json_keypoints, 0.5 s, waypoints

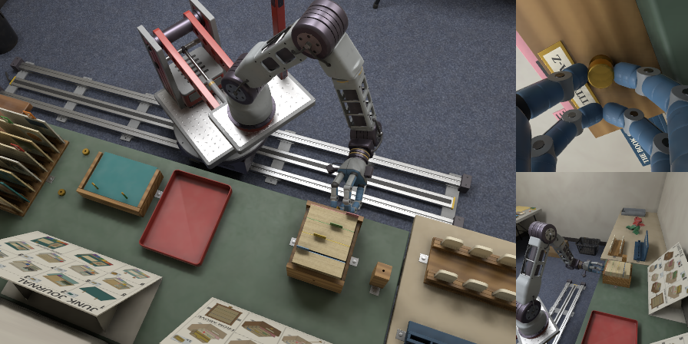R 849 -50 55, 55 -83 0, 37 24 -90, 17, tips 19 -17 146, 18 16 146, -18 7 143, -18 -6 143. Base. Camera 1142 -422 1197, -41 20 -89, 58 81 -9
{"arm": {"points": [782.2, 49.8, 54.2, 841.8, -54.6, 71.3, 855.4, -45.8, 37.9], "thumb": [18.5, -17.0, 145.8], "index": [18.4, 16.2, 145.7], "middle": [-18.4, 7.1, 143.2], "ring": [-18.4, -6.2, 143.2]}, "base": [0.0, 0.0, 0.000]}

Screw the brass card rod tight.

{"arm": {"points": [775.3, 44.8, 62.5, 833.6, -60.5, 67.2, 849.6, -49.8, 57.6], "thumb": [18.5, -7.0, 141.8], "index": [18.4, 3.2, 140.7], "middle": [-18.4, 0.0, 140.2], "ring": [-18.4, 0.8, 140.2]}}
